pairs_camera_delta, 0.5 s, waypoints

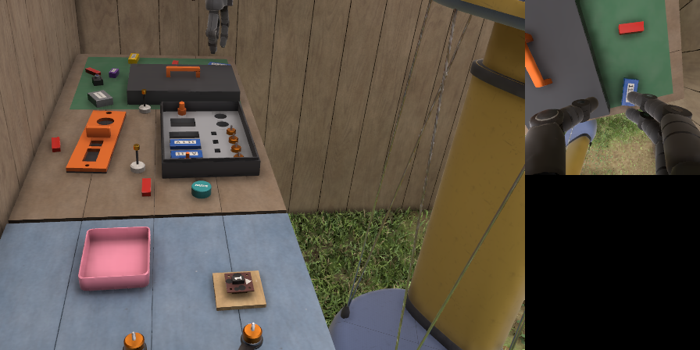R -148 -420 1637, -6 85 52, 15 -50 85, 47, tips 0 -36 177, 15 34 178, -15 34 178. Base. Camera 1412, 7 -85 -52

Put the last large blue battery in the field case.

position x=-2 y=+18 z=+61 rotation rx=+0.2 ry=+1.0 rz=+1.2 grip=+1 thumb thumb_x=+0 thumb_y=+0 thumb_z=+0 index index_x=+0 index_y=-1 index_z=+0 middle middle_x=+0 middle_y=+0 middle_z=+0 | base forward=+0 left=+0 turn_left=+0.0
